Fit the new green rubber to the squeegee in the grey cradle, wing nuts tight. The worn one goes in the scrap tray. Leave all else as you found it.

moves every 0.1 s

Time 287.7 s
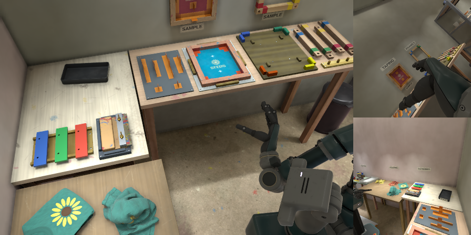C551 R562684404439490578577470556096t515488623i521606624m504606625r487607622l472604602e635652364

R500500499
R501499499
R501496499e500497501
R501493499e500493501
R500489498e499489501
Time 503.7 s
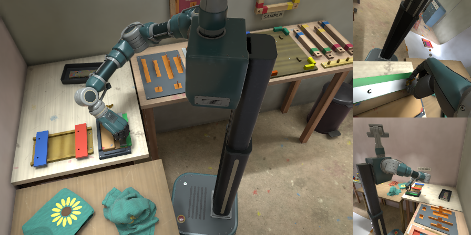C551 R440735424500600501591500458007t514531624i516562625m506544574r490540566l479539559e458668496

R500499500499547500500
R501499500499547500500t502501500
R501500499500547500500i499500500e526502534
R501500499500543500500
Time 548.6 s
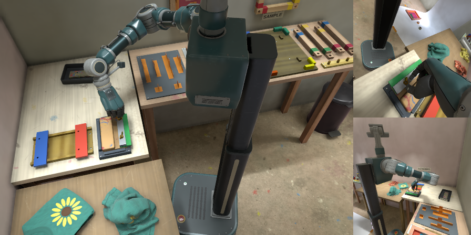C551 R435728447490599510568514428006t515531624i516562625m506544574r490540566l479539559e472661519

R502500500500440500500
R502500500501440500500e472489472
R501500500501441501500
R500500500501441501500e477486476
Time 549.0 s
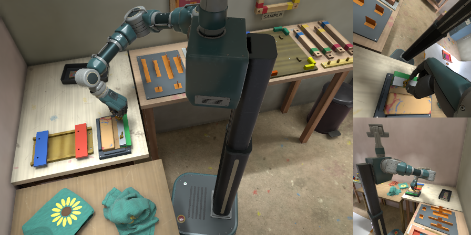C551 R435728448486599501599514492006t515531624i516562625m506544574r490540566l479539559e461658509

R501501500501441500500
R501505500501446500500
R501515500500460500500
R500519499500482500500
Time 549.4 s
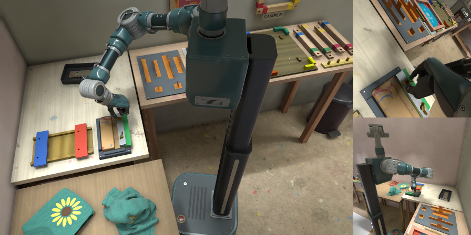C551 R435732448489599491577514563006t515531624i516562625m506544575r490540566l479539559e456656502

R501514499500510500500
R501505498500534500500e506507505
R501501498500550500500
R501499498500557500500
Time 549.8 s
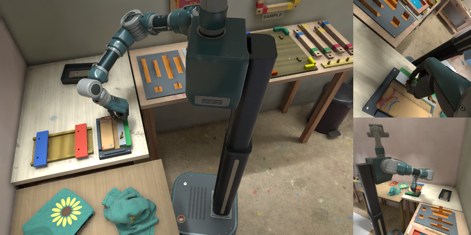C551 R435734447486599496595514529007t514531624i516562625m506544574r490540566l479539559e458659503

R501500498500559500500
R501499498500559500500
R500499498499559500500
R500499499499559500500t502500501
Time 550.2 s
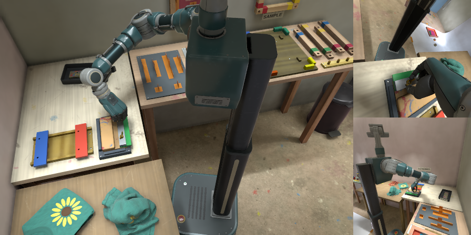C551 R435734447489599509580514441007t514531624i516562625m506544574r490540566l479539559e467664513

R500499499499559500500
R500499499500560500500
R500500499500560500500t503500500
R500500499499559500500
